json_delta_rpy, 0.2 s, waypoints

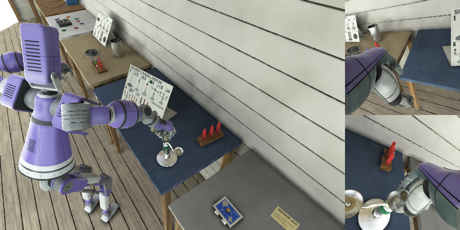R 225 -571 210, -1 1 -100, 58 -81 -1, 23, tips 15 28 124, 24 66 125, 6 66 125, -10 43 56. L 381 265 252, 4 -34 -94, -100 -9 -1, 37, tips 15 -11 124, 15 -82 125, 6 -44 74, -10 -40 66. Base. Camera -386 -907 1035, 65 31 -70, 43 -90 -1

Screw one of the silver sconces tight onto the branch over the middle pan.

{"right": {"position": {"x": 0.7, "y": -1.1, "z": 0.0}, "rotation": {"roll": 0.0, "pitch": 0.0, "yaw": -21.1}, "grip": 0.08, "thumb": {"thumb_x": 2.9, "thumb_y": 20.5, "thumb_z": -6.5}, "index": {"index_x": -2.0, "index_y": -11.0, "index_z": -3.0}, "middle": {"middle_x": -1.0, "middle_y": -10.5, "middle_z": -4.0}, "ring": {"ring_x": 0.0, "ring_y": 0.0, "ring_z": -0.1}}, "left": {"position": {"x": -0.2, "y": -0.1, "z": -0.1}, "thumb": {"thumb_x": 0.0, "thumb_y": -0.1, "thumb_z": 0.0}, "index": {"index_x": 0.0, "index_y": -0.2, "index_z": 0.0}, "middle": {"middle_x": 0.0, "middle_y": -0.1, "middle_z": -0.4}, "ring": {"ring_x": -0.1, "ring_y": -0.6, "ring_z": -0.8}}, "base": {"forward": -0.1, "left": -0.1, "turn_left": 0.0}}
